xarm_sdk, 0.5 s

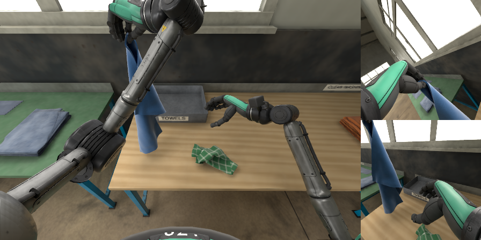R 462 -113 350, 8 66 -74, 95 16 25, 62, tips 15 9 124, 21 85 125, 4 85 126, -13 86 122, -28 88 109. L 533 149 593, 42 52 -75, -45 -59 -67, 0, tips 15 -42 125, 21 -54 127, 4 -52 127, -13 -47 122, -28 -49 109. Base. Head 0 45. Camera 83 0 704, 71 0 -71, 0 -100 0
right.set_servo_cartesian([462.1, -112.9, 350.0, 161.3, -38.1, 111.6])
right.set_gripper_position(545)
right.move_thumb(15.3, 8.5, 124.5)
right.move_index(20.6, 85.0, 125.4)
right.move_middle(4.0, 85.2, 125.5)
right.move_ring(-12.6, 85.6, 121.6)
right.move_little(-27.5, 88.4, 109.1)
left.set_servo_cartesian([532.7, 148.5, 592.7, -138.2, -0.7, -38.2])
left.set_gripper_position(0)
left.move_thumb(14.8, -41.8, 125.2)
left.move_index(21.2, -54.1, 126.6)
left.move_middle(3.7, -52.2, 127.1)
left.move_ring(-12.5, -47.5, 122.0)
left.move_little(-28.0, -49.4, 109.3)
base.move(0.0, 0.0, 0.0)
head.move(0.1, 44.8)

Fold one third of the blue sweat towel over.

right.set_servo_cartesian([461.9, -112.8, 349.6, 161.3, -38.2, 111.6])
right.set_gripper_position(547)
right.move_thumb(14.9, 7.9, 124.2)
right.move_index(21.1, 85.4, 125.6)
right.move_middle(4.2, 85.0, 125.6)
right.move_ring(-12.5, 85.1, 122.1)
right.move_little(-28.0, 88.1, 109.3)
left.set_servo_cartesian([545.8, 148.2, 589.4, -138.6, -0.8, -28.7])
left.set_gripper_position(4)
left.move_thumb(20.0, -82.0, 103.0)
left.move_index(19.2, -30.9, 115.2)
left.move_middle(5.2, -38.5, 119.7)
left.move_ring(-12.5, -47.4, 122.0)
left.move_little(-27.9, -50.2, 109.3)
base.move(-0.1, 0.0, 0.0)
